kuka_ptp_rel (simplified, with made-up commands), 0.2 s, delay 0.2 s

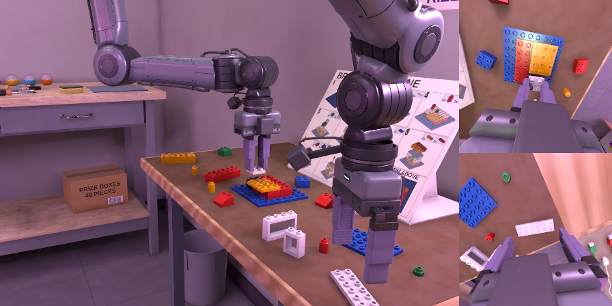R joints 56 58 -92 86 -58 -15 116, 413 -393 61, 0 0 -100, -4 -100 0, 94. L joints 0 -2 -27 93 -19 -94 -29, 379 36 65, 0 0 -100, -96 -26 0, 24. Torso joints 573. Base. Camera 148 -866 332, 18 95 -25, 98 -18 1

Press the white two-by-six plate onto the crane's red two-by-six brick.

R: PTP_REL {A1 -0.73, A2 -0.70, A3 -0.17, A4 -1.25, A5 0.99, A6 0.05, A7 -0.65}
L: PTP_REL {A1 0.07, A2 0.35, A3 -0.16, A4 -0.82, A5 0.27, A6 0.95, A7 0.41}
L: GRIP(14.5)
